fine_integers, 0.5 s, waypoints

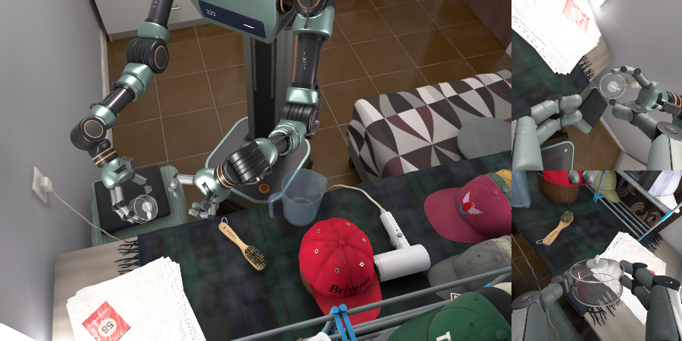R 705 82 892, 21 74 -63, 92 6 38, 60, tips 0 -38 145, 12 39 146, -12 39 147. L 662 195 954, 39 -60 -69, 2 -75 66, 38, tips 0 28 130, 12 -27 130, -12 -26 130. Camera 997 629 1828, -48 -31 -82, -52 86 -2
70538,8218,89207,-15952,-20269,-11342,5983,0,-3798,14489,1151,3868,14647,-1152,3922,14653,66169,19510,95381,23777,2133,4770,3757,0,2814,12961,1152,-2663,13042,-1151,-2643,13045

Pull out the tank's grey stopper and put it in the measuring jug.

70544,8173,89207,-15948,-20263,-11339,4487,0,411,12981,1151,287,13651,-1151,229,13557,69262,11505,92674,23230,3088,3099,3769,0,2754,12976,1151,-2687,13052,-1152,-2672,13056
